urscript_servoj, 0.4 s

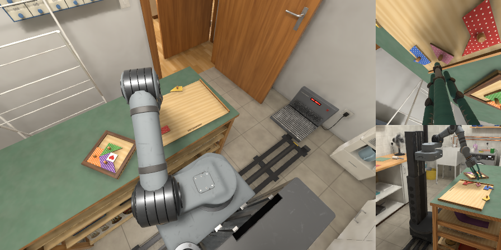R joints -78 101 56 100 112 16 -53, 605 2 80, 54 1 -84, -84 -2 -54, 29. Torso joints 860. Base. Camera -2 129 840, 45 -30 -84, -56 -83 0
servoj([-1.3579, 1.7675, 0.9783, 1.7483, 1.9608, 0.2866, -0.9216])
rq_move(197)
set_torso([0.860])
set_base([0.000, 0.000, 0.0000])

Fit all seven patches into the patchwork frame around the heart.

servoj([-1.3603, 1.7878, 1.0159, 1.7016, 1.9849, 0.2751, -0.9254])
